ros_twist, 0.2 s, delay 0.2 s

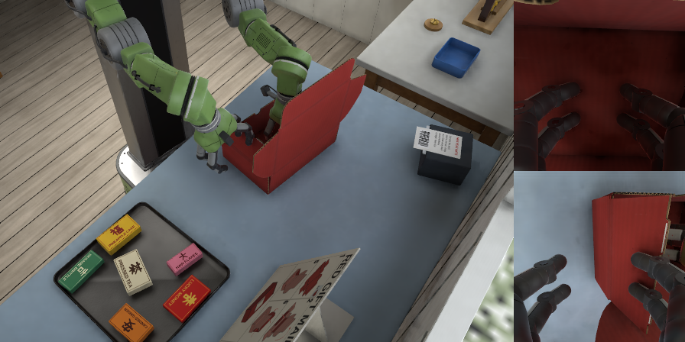R 522 -167 137, 0 37 -93, -1 93 37, 66, tips 18 -41 146, 18 41 147, -18 41 147, -18 -41 147. L 516 30 18, 1 0 -100, -1 100 0, 40, tips 19 28 146, 18 -28 146, -18 -28 147, -18 28 147. Base. Camera 1061 -603 976, -43 42 -80, 69 73 1

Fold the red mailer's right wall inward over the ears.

right_twist: {linear: {x: 0.000, y: 0.087, z: -0.070}, angular: {x: -0.09, y: 0.00, z: 0.00}}
right_gripper: {position: 0.065}
right_thumb: {thumb_x: 0.000, thumb_y: 0.000, thumb_z: 0.000}
right_index: {index_x: 0.000, index_y: -0.006, index_z: -0.006}
right_middle: {middle_x: 0.000, middle_y: -0.008, middle_z: -0.001}
right_ring: {ring_x: 0.000, ring_y: 0.000, ring_z: 0.000}
left_twist: {linear: {x: 0.000, y: 0.000, z: 0.000}, angular: {x: 0.00, y: 0.00, z: 0.00}}
left_gripper: {position: 0.042}
left_thumb: {thumb_x: 0.000, thumb_y: 0.000, thumb_z: 0.000}
left_index: {index_x: 0.000, index_y: 0.000, index_z: 0.000}
left_middle: {middle_x: 0.000, middle_y: 0.000, middle_z: 0.000}
left_ring: {ring_x: 0.000, ring_y: 0.000, ring_z: 0.000}
cmd_vel: {linear: {x: 0.000, y: 0.000}, angular: {z: 0.00}}
